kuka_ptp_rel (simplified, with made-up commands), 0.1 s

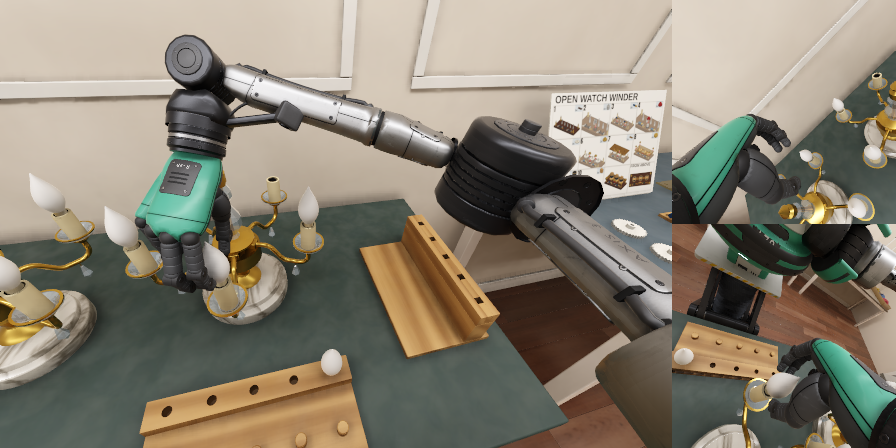R joints 100 10 -79 75 124 -99 -85, 415 64 248, 3 1 -100, -91 41 -3, 40, tips 15 19 124, 24 74 125, 6 74 125, -10 40 66, -21 39 60. L joints 123 61 -74 86 90 -92 14, 536 325 462, 0 0 -100, -98 21 0, 43, tips 15 -18 124, 24 -76 125, 6 -76 125, -10 -40 66, -21 -39 59. Torso joints 220. Base. Head -14 32. Camera 154 -23 518, 73 -21 -65, -24 -97 4

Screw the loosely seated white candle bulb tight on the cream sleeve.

R: PTP_REL {A1 -0.02, A2 0.06, A3 -0.03, A4 0.08, A5 0.04, A6 0.15, A7 0.47}
R: GRIP(37.5)
R: SET_thumb({thumb_x -0.1, thumb_y 1.3, thumb_z 0.0})
R: SET_index({index_x 0.0, index_y -2.1, index_z 0.0})
R: SET_middle({middle_x 0.0, middle_y -2.5, middle_z 0.0})
L: PTP_REL {A1 0.02, A2 -0.06, A3 -0.01, A4 0.02, A5 -0.02, A6 -0.02, A7 0.06}
L: GRIP(43.2)
